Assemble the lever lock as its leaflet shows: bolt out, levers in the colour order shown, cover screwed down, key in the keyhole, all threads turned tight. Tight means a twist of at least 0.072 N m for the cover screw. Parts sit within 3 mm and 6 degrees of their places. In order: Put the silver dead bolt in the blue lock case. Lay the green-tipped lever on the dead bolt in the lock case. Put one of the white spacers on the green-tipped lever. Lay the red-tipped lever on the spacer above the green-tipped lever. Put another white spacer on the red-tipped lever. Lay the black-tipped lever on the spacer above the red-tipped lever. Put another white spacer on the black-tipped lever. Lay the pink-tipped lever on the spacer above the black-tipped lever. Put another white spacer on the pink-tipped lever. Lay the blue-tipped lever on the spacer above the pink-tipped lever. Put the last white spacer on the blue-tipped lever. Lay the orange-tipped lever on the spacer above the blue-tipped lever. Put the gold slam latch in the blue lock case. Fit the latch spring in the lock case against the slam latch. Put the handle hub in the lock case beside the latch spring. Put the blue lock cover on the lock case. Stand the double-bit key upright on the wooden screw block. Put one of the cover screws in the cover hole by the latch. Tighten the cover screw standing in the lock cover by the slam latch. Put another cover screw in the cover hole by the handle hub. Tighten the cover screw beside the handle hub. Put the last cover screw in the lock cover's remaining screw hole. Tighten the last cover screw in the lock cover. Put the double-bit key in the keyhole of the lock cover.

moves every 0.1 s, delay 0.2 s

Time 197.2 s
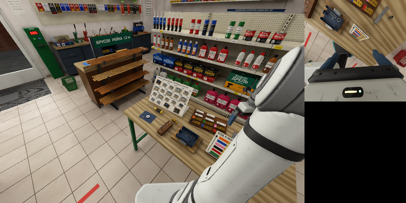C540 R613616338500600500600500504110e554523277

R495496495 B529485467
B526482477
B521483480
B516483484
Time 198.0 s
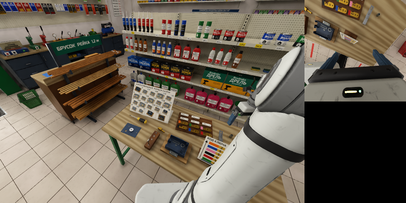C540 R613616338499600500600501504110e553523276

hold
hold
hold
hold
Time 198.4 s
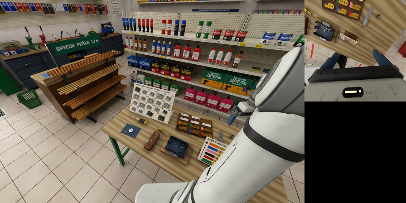C540 R613617337499600500600501504110e553523276

hold
hold
hold
R502506503500513500494 B500500500
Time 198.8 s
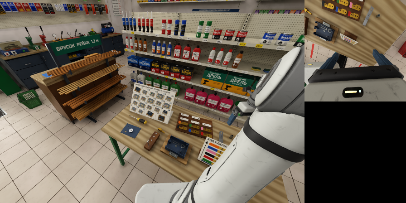C540 R613617337499600500600501504110e553523276

R504514505500527500480
R507521508500540500500
R508524508500548500471
R508526508500552500500
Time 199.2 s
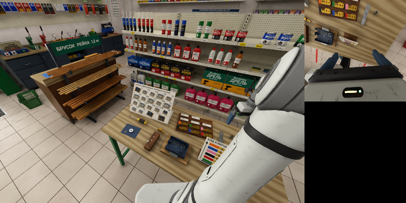C540 R614620339499600499599501484104e554524278

R507527509500552500476
R507526509501552500500
R507525508501553499485
R507524508500553500500
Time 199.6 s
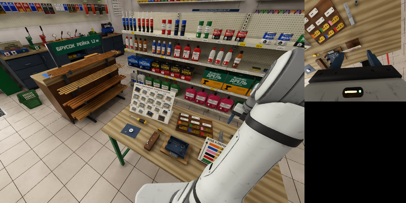C540 R617631342499600499562500422068e561527284

R507523508500553500494
R507522508501553500500
R506520507501553500497
R506519506500553500500
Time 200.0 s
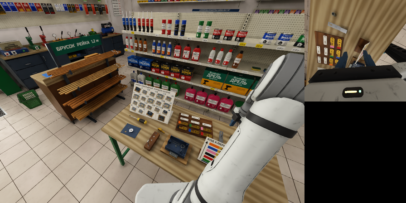C540 R620642346499600499488499401047e567530291

R506518506500552500500
R505517506501552499500
R504517505501553499500
R504516505500553500500
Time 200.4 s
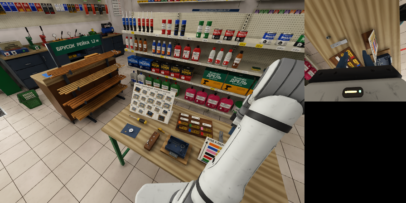C540 R623650349499600499421499439044e572534296

R505517506500552500500
R507522508501547500500
R508528510501539500500
R510535511500524500500
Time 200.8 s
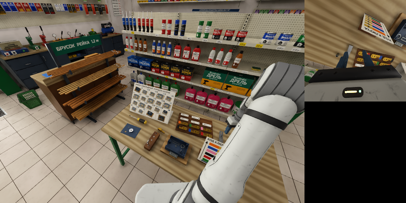C540 R624658351500600499401500512044e575538300

R511539512
R510539511
R508537510
R508537509
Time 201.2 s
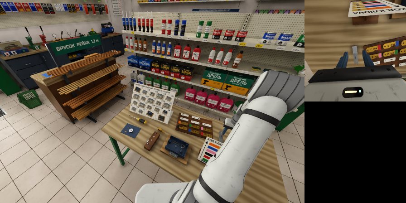C540 R629672356500600499413500549044e583547309

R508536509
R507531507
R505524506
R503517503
